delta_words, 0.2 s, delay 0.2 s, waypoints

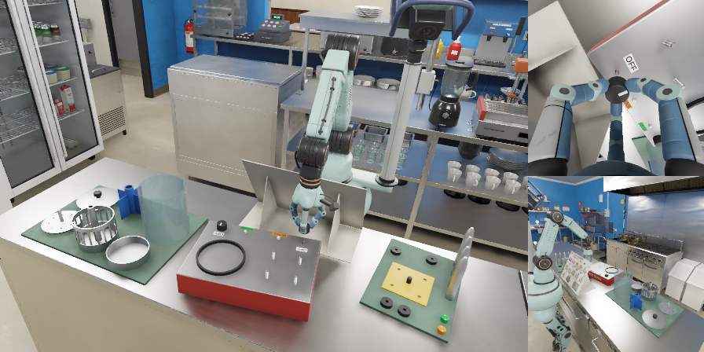R 149 697 902, 0 100 0, -96 0 -27, 26, tips 0 -19 145, 18 12 145, -19 12 146. Base. Camera 852, 2 50 86, 100 -3 0

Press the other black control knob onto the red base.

R down 25 tipaway 0 close 14t500527482i465481473m535479472 B500500500
